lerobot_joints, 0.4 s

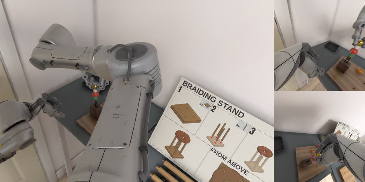R joints 91 11 -91 76 73 -103 146, 676 55 184, 0 1 -100, 45 -89 0, 9, tips 17 39 133, 25 64 135, 6 64 135, -11 44 69. L joints 4 13 -30 119 -18 -72 94, 585 152 90, 46 -48 -75, -72 -70 0, 15, tips 15 -29 135, 17 -72 135, 7 -47 80, -11 -44 71. Torso joints 783. Base. Camera 128 -263 737, 72 20 -67, 35 -93 10
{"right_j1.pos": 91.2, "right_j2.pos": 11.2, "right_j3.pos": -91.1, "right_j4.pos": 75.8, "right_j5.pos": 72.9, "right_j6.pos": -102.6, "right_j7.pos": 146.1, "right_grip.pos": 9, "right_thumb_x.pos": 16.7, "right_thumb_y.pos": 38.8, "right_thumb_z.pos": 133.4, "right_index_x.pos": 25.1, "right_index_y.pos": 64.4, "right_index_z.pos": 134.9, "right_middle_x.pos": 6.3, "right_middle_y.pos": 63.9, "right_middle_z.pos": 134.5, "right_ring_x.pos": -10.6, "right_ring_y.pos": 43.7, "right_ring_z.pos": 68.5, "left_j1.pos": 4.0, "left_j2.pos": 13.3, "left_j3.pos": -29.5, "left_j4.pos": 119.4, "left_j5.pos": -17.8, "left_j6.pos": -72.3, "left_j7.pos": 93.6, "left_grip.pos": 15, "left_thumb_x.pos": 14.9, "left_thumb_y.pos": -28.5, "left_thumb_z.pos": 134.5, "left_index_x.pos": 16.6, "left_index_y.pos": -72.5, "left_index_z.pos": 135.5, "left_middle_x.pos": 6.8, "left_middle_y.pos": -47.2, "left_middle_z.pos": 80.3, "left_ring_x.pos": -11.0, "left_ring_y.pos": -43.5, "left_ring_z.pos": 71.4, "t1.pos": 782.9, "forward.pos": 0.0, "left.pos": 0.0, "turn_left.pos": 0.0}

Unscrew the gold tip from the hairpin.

{"right_j1.pos": 91.0, "right_j2.pos": 19.9, "right_j3.pos": -95.0, "right_j4.pos": 91.4, "right_j5.pos": 60.0, "right_j6.pos": -88.9, "right_j7.pos": 127.4, "right_grip.pos": 0, "right_thumb_x.pos": 16.7, "right_thumb_y.pos": 49.5, "right_thumb_z.pos": 130.2, "right_index_x.pos": 24.9, "right_index_y.pos": 58.6, "right_index_z.pos": 133.2, "right_middle_x.pos": 6.5, "right_middle_y.pos": 58.6, "right_middle_z.pos": 132.4, "right_ring_x.pos": -10.6, "right_ring_y.pos": 44.3, "right_ring_z.pos": 63.5, "left_j1.pos": 3.9, "left_j2.pos": 13.3, "left_j3.pos": -29.6, "left_j4.pos": 119.1, "left_j5.pos": -18.0, "left_j6.pos": -72.0, "left_j7.pos": 93.7, "left_grip.pos": 15, "left_thumb_x.pos": 14.9, "left_thumb_y.pos": -28.6, "left_thumb_z.pos": 134.6, "left_index_x.pos": 16.4, "left_index_y.pos": -72.9, "left_index_z.pos": 135.5, "left_middle_x.pos": 6.7, "left_middle_y.pos": -47.1, "left_middle_z.pos": 81.1, "left_ring_x.pos": -11.0, "left_ring_y.pos": -43.5, "left_ring_z.pos": 71.5, "t1.pos": 784.9, "forward.pos": 0.0, "left.pos": 0.0, "turn_left.pos": 0.0}
